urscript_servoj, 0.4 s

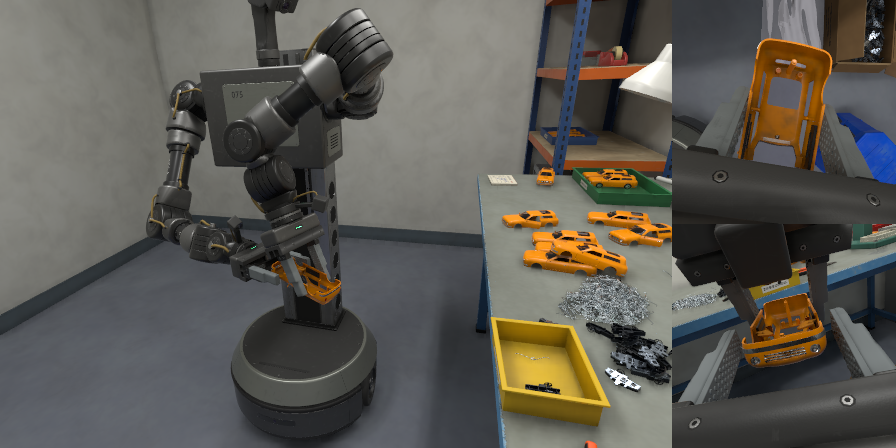R joints 32 3 -66 87 -4 -4 -150, 494 221 68, 37 93 4, 93 -37 0, 74. L joints 107 17 -129 109 -76 -5 66, 517 277 61, 16 39 -91, 93 -38 0, 55. Torso joints 631. Camera 1103 530 424, -88 -30 -36, -30 95 -5
servoj([0.5532, 0.0521, -1.1462, 1.5186, -0.0771, -0.0639, -2.6123]) # right
rq_move(83) # right
servoj([1.8713, 0.3004, -2.2513, 1.9065, -1.3284, -0.0901, 1.1471]) # left
rq_move(127) # left
set_torso([0.631])

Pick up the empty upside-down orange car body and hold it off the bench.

servoj([0.5768, -0.0022, -1.1509, 1.4432, -0.0735, -0.0475, -2.6141]) # right
rq_move(90) # right
rq_move(151) # left
